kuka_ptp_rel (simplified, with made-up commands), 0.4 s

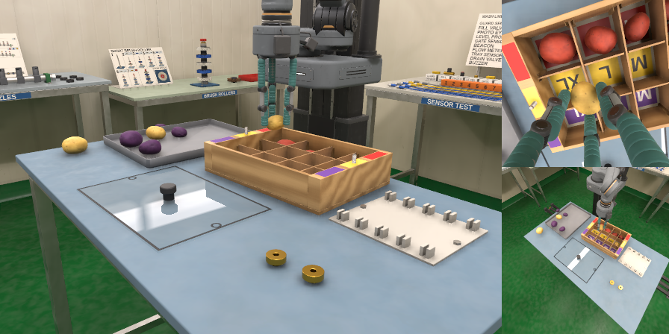R joints -83 61 32 102 -15 54 -21, 428 293 128, 0 -1 -100, -49 87 -1, 41. Torso joints 796. Base. Camera 1081 1015 336, -60 -74 -32, -78 63 0

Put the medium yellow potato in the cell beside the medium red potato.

PTP_REL {A1 -2.54, A2 -7.96, A3 9.85, A4 -12.75, A5 -1.11, A6 3.48, A7 9.51}
GRIP(31.7)
